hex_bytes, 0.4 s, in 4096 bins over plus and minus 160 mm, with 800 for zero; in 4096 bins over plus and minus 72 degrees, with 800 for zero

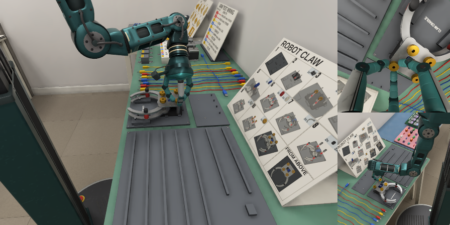R 28 379 608, 1 100 0, -12 0 99, 25, tips 0 -21 152, 18 10 152, -17 10 152. Base. Camera 446, -1 58 81, 100 2 0

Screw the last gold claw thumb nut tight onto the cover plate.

8008018098007FB575CC28007E28008188068007E4810801800800800
